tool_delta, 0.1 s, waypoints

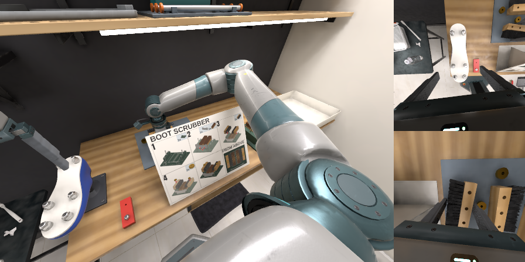R -165 547 439, 0 100 0, -33 0 95, 78. L -400 296 145, 0 100 0, 83 0 57, 128. Base. Camera 586, 0 69 72, 100 0 0

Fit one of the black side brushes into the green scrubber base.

R500500503500500500500 L500500500500500500500 B500500500
